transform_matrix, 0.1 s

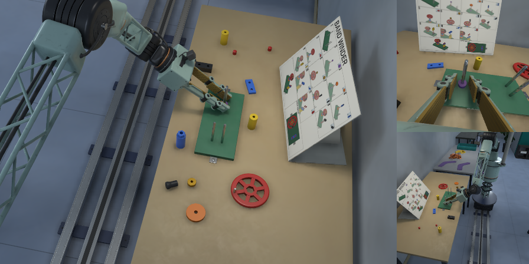R 893 542 43, 69 -43 -58, -53 -85 0, 40. Base. Camera 336 -405 1331, 27 53 -80, 93 -37 7
matrix: 0.496 -0.528 0.689 0.893 -0.307 -0.849 -0.430 0.542 0.812 0.001 -0.583 0.043; gripper: 0.040
base: 0.000 0.000 0.000

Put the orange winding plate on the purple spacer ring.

matrix: 0.496 -0.529 0.688 0.891 -0.307 -0.848 -0.431 0.544 0.812 0.003 -0.584 0.046
